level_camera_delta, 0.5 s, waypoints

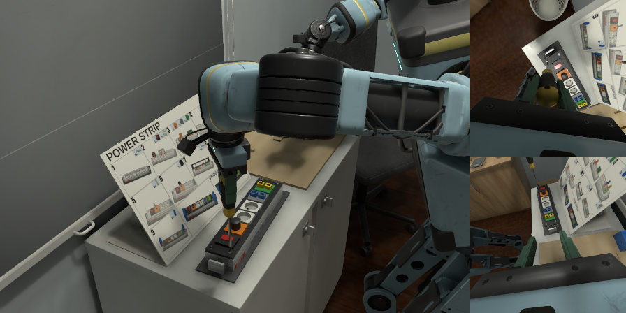R 160 504 1186, -37 62 -70, -89 0 46, 46. L -28 532 757, -1 100 1, -31 -1 95, 33. Base. Camera 753, -1 51 86, 100 2 0

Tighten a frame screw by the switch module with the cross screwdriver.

R500500500 L500507500500513500467 B500500500
